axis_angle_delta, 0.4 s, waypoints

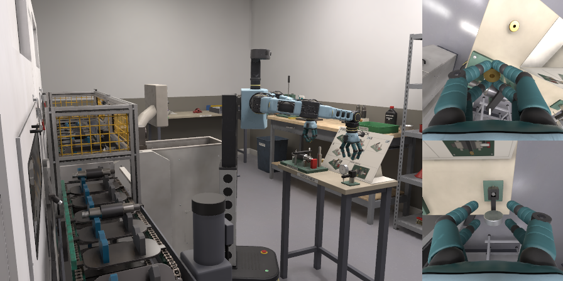R 577 -222 119, 3 2 -100, 47 -88 0, 46, tips 19 -31 131, 19 31 131, -19 31 131, -19 -31 131. L 447 270 120, 1 0 -100, 81 -59 1, 0, tips 19 6 130, 19 -9 130, -19 -9 130, -19 7 130. Base. Camera -55 -2251 568, -7 98 -18, 100 7 -1

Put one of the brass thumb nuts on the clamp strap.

right position: 0.0 0.0 0.0; thumb: 0.0 0.0 0.1; index: 0.0 0.0 0.0; middle: 0.0 0.0 0.0; ring: 0.0 0.0 0.0
left position: -8.3 -10.7 4.4; rotation: 0.00 0.02 1.00 28.9; thumb: -0.1 -0.7 -0.3; index: 0.0 1.1 -0.5; middle: 0.0 1.1 -0.5; ring: 0.0 -1.0 -0.5
base: 0.0 0.0 0.0
